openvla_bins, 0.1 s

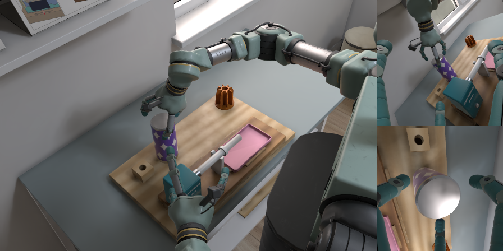R -80 -16 1117, -29 57 76, -18 -82 55, 96, tips 0 -57 146, 48 28 147, -48 28 147. L 2 110 844, -3 -67 74, 100 -2 2, 142, tips 0 82 147, 71 -41 147, -71 -41 147. Base. Camera 989, -5 -69 -72

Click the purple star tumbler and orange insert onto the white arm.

128 131 131 128 128 128 159 128 128 128 127 128 128 129 128 128 128 128 128 128 128 128 255 128 128 128 128 128 128 128 128 128 128 128 128
